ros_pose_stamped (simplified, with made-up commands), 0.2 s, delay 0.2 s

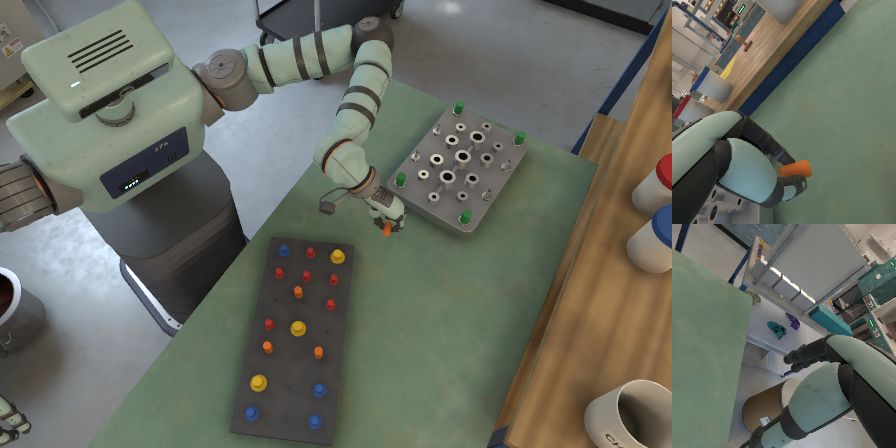R 508 -324 334, 0 0 -100, 98 -21 0, 81, tips 13 -10 103, 18 89 104, 3 90 105. L 566 283 86, 4 8 -100, -89 -45 -8, 4, tips 13 -27 104, 13 -50 104, 6 -38 53. Base. Camera 845 -125 908, -37 35 -86, 68 74 1
right_pose: {position: {x: 0.5077, y: -0.3242, z: 0.3342}, orientation: {x: 0.778, y: 0.629, z: 0.000, w: 0.000}}
right_gripper: {position: 0.0806}
right_thumb: {thumb_x: 0.0127, thumb_y: -0.0103, thumb_z: 0.1033}
right_index: {index_x: 0.0178, index_y: 0.0890, index_z: 0.1043}
right_middle: {middle_x: 0.0034, middle_y: 0.0896, middle_z: 0.1053}
left_pose: {position: {x: 0.5663, y: 0.2827, z: 0.0858}, orientation: {x: -0.851, y: 0.524, z: 0.002, w: 0.046}}
left_gripper: {position: 0.0039}
left_thumb: {thumb_x: 0.0131, thumb_y: -0.0273, thumb_z: 0.1036}
left_index: {index_x: 0.0133, index_y: -0.0497, index_z: 0.1045}
left_middle: {middle_x: 0.0055, middle_y: -0.0379, middle_z: 0.0530}
base: {forward: 0.0000, left: 0.0000, turn_left: 0.000}

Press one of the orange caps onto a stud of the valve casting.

right_pose: {position: {x: 0.5078, y: -0.3242, z: 0.3344}, orientation: {x: 0.778, y: 0.629, z: 0.001, w: 0.000}}
right_thumb: {thumb_x: 0.0126, thumb_y: -0.0103, thumb_z: 0.1033}
left_pose: {position: {x: 0.5694, y: 0.2802, z: 0.0840}, orientation: {x: -0.821, y: 0.544, z: 0.121, w: 0.119}}
left_gripper: {position: 0.0000}
left_thumb: {thumb_x: 0.0136, thumb_y: -0.0358, thumb_z: 0.1012}
left_index: {index_x: 0.0144, index_y: -0.0417, index_z: 0.1016}
left_middle: {middle_x: 0.0055, middle_y: -0.0374, middle_z: 0.0536}
base: {forward: 0.0001, left: 0.0001, turn_left: 0.000}
